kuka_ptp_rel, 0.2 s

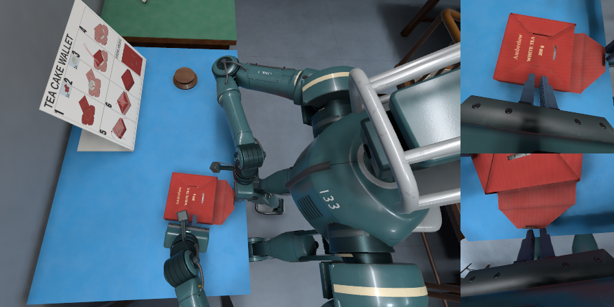R joints 71 28 -86 134 -112 83 103, 267 -8 44, 3 27 -96, 2 -96 -27, 11. L joints 77 49 -91 112 -82 50 -43, 414 64 49, 1 -61 -79, -99 11 -10, 11. Torso joints 325. Base. Camera 346 161 798, -6 -39 -92, -100 -1 7

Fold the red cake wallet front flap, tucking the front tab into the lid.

R: PTP_REL {A1 1.51, A2 -0.10, A3 1.13, A4 0.67, A5 -0.63, A6 1.32, A7 1.57}
R: GRIP(11.4)
L: PTP_REL {A1 0.19, A2 0.08, A3 0.15, A4 0.19, A5 0.10, A6 0.19, A7 0.16}
L: GRIP(11.5)
